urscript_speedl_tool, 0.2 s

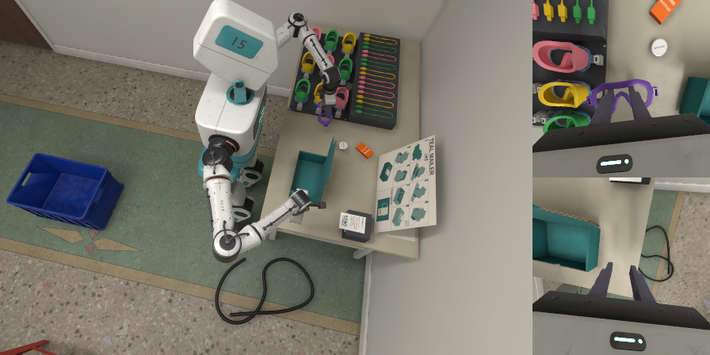R 165 1237 402, 9 98 15, -23 17 -96, 40. L 341 1252 947, 13 99 0, 0 0 -100, 34. Base. Camera 2159, 2 91 42, 100 -2 0

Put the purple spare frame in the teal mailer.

speedl(in_tool([0.000, 0.000, 0.000, 0.00, 0.00, 0.00]), a=5) # right
rq_move(175) # right
speedl(in_tool([-0.139, 0.098, -0.014, -0.07, 0.01, 0.88]), a=5) # left
rq_move(194) # left
set_base([0.000, 0.000, 0.00])
